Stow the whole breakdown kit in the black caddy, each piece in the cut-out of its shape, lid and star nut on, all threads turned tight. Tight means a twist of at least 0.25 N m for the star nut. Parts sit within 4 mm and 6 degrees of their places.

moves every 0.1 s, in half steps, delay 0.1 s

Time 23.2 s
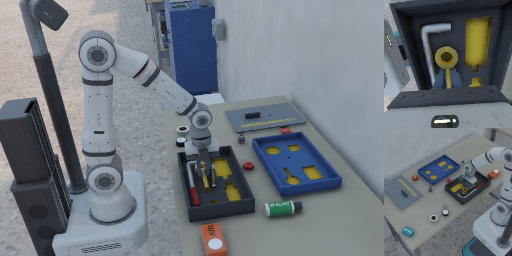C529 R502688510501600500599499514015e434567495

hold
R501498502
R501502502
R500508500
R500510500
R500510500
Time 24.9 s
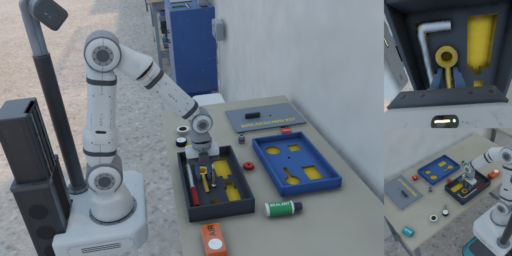C529 R502692510501600500599499514023e438568495

hold
hold
R500500500
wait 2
R501480502502502499500
R503458505502506499500
R515440523503516493500
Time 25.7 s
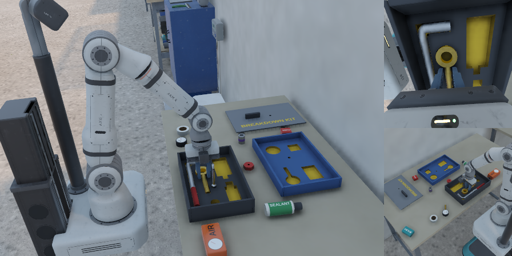C529 R502690510501600501599499513022e437567495

R532438546505526490524
R552450576510536482500
R568466597515546476500
R576482610522552476500
R577492615526556481500
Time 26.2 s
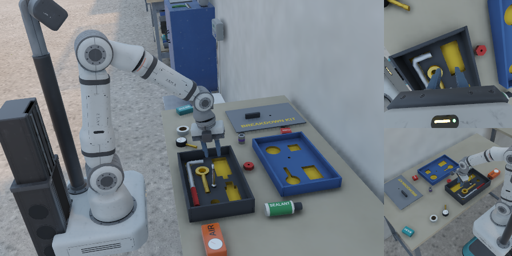C529 R513677527516598507597485483038e432567495

R575500616523558492500
R572502615519558504500
R571504613517556511500
R569508610515554512500
R565518603514548510500
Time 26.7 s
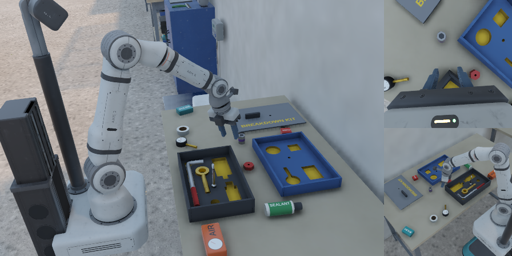C529 R531677556522597513577491436046e448571507

R557530592512540507500
R540538562508528502500
R522540534506518498500
R508528512504508499500
R502512503
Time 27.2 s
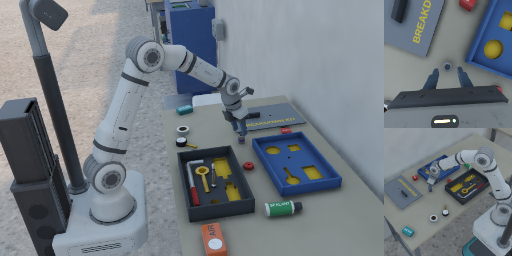C529 R542685573522597514557499418046e463580519

hold
hold
hold
hold
R500502500
R500504500
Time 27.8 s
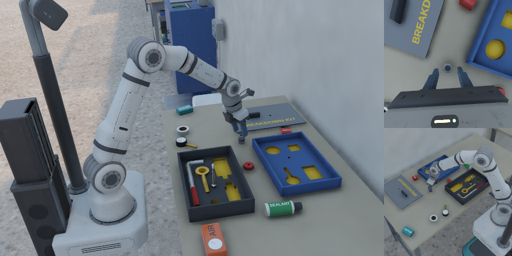C529 R542686573522596515557500418046e464580520

R501508502
R501508502
R501508502
R501510502
R503510501
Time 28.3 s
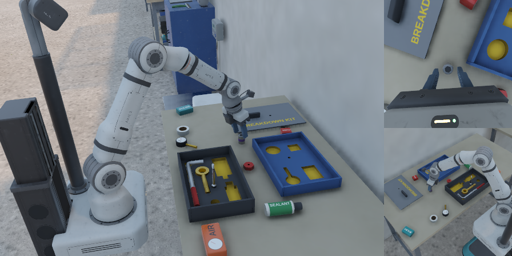C529 R542687573522596515557500418046e464581520

R504510502
R503510501
R501510502
R501510502
R501510502
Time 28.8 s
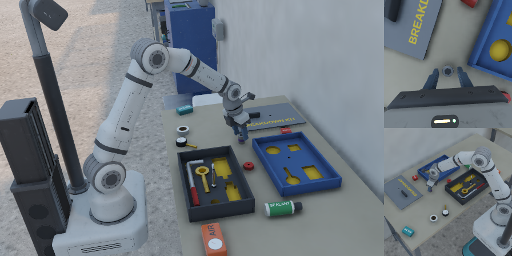C529 R543690574522596515557500418046e466582521

R503510501
R503510501
R503508501500500500469
R501504502
hold
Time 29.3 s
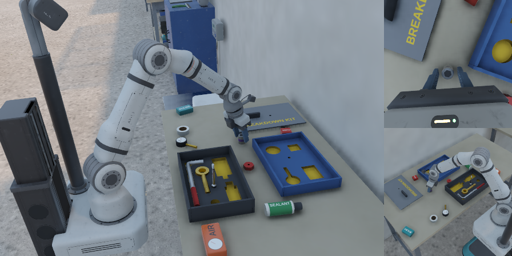C529 R543693574522597515557500418044e467583522

R500500500
hold
hold
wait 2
R499478498500502500500
R498454494500504500500
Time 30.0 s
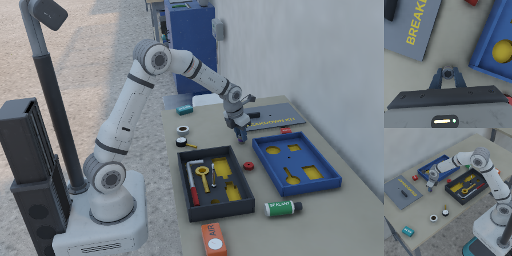C529 R543693574521597515557500418027e468583523

R491424475502508499500
R482412450502512499500
R472412420502516499500
R467426402501518497500
R461442389502520496500
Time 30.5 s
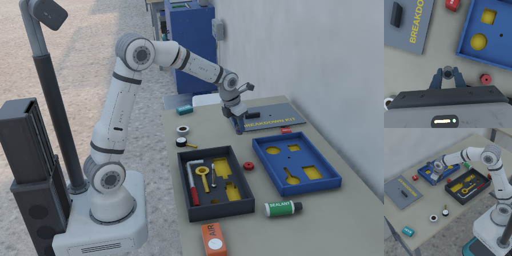C529 R539674562524596514548501412027e457575513

R460452383502522496500
R459462379503524498500
R458468377502526499500
R457472375500526500500
R456474374497526502500
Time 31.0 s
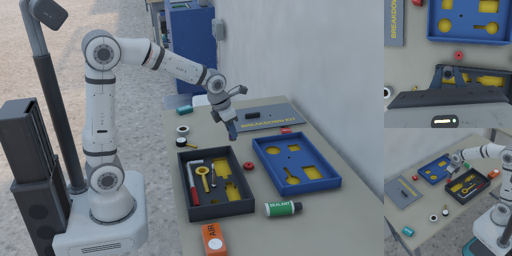C529 R529663532529595511530502405027e436567497

R456480374496526505500
R456486374496526505500
R455498372496526505500
R456512374496524505500
R459536381496522505500
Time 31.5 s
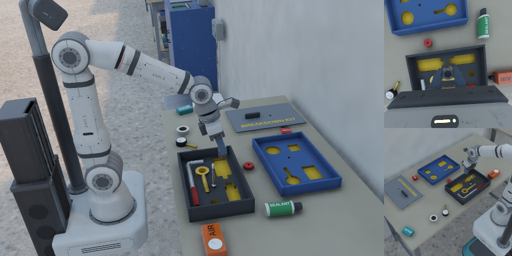C529 R518660500528596503508501400027e419566491

R462558394497522502500
R472582416498520501500
R481596441498516501500
R488588467498512501500
R495564484500508500500
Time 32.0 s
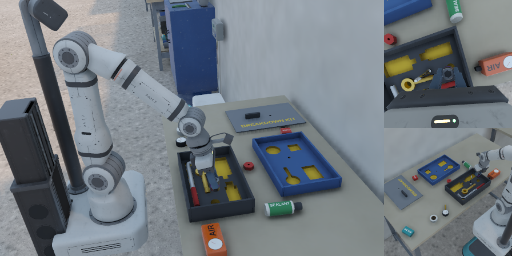C529 R511678478526597498491500400027e421566492

R498534497
hold
hold
hold
hold
